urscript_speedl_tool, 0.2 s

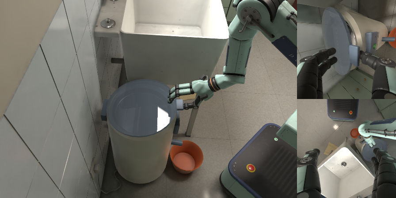R 395 432 836, 0 100 0, -74 0 -67, 152, tips 0 -92 177, 15 90 178, -15 90 178. L 161 875 690, -72 70 4, 69 72 -3, 61, tips 0 44 176, 15 -40 178, -15 -40 178. Camera 1509, 3 78 63, 100 -3 0

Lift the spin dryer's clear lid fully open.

speedl(in_tool([0.000, 0.000, 0.000, 0.00, 0.00, 0.00]), a=5) # right
rq_move(0) # right
set_thumb([0.000, 0.000, 0.000]) # right
set_index([0.000, 0.000, 0.000]) # right
set_middle([0.000, 0.000, 0.000]) # right
speedl(in_tool([0.000, -0.191, -0.116, 0.23, 0.00, 0.02]), a=5) # left
rq_move(156) # left
set_thumb([0.000, 0.000, 0.000]) # left
set_index([0.000, 0.000, 0.000]) # left
set_middle([0.000, 0.000, 0.000]) # left
